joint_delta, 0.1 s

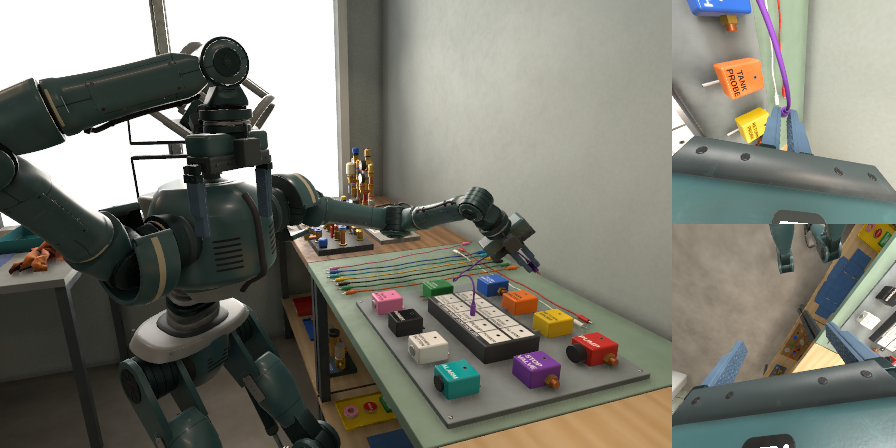R joints 157 45 -110 107 -38 104 -119, 300 -189 367, 0 0 -100, 0 100 0, 110. L joints 64 50 -47 90 33 -92 -39, 609 424 145, 54 42 -73, 66 33 68, 10. Torso joints 299. Base. Camera 750 -601 519, -54 80 -27, 83 55 -3

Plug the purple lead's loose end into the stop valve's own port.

L553454440494530490295490 B500500500
